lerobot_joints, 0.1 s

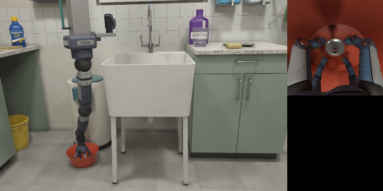R joints -97 3 37 0 -39 0, -22 190 26, 0 0 -100, -11 99 0, 73, tips 0 -45 147, 45 0 147, 0 45 147, -45 0 147. Torso joints 74. Base. Camera -465 -1501 1097, 50 81 -30, 85 -53 -2
{"j1.pos": -96.6, "j2.pos": 2.5, "j3.pos": 36.8, "j4.pos": 0.1, "j5.pos": -39.2, "j6.pos": 0.0, "grip.pos": 49, "thumb_x.pos": 0.0, "thumb_y.pos": -44.7, "thumb_z.pos": 146.6, "index_x.pos": 44.7, "index_y.pos": -0.2, "index_z.pos": 146.5, "middle_x.pos": 0.3, "middle_y.pos": 44.6, "middle_z.pos": 146.9, "ring_x.pos": -44.9, "ring_y.pos": -0.2, "ring_z.pos": 146.6, "t1.pos": 74.0, "forward.pos": 0.0, "left.pos": 0.0, "turn_left.pos": 0.0}

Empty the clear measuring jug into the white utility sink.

{"j1.pos": -96.7, "j2.pos": 4.3, "j3.pos": 32.3, "j4.pos": 0.1, "j5.pos": -36.6, "j6.pos": 0.1, "grip.pos": 49, "thumb_x.pos": 0.0, "thumb_y.pos": -44.7, "thumb_z.pos": 146.6, "index_x.pos": 44.5, "index_y.pos": -0.3, "index_z.pos": 146.6, "middle_x.pos": 0.3, "middle_y.pos": 45.4, "middle_z.pos": 147.1, "ring_x.pos": -44.6, "ring_y.pos": -0.2, "ring_z.pos": 146.5, "t1.pos": 89.3, "forward.pos": 0.1, "left.pos": -0.2, "turn_left.pos": 0.0}
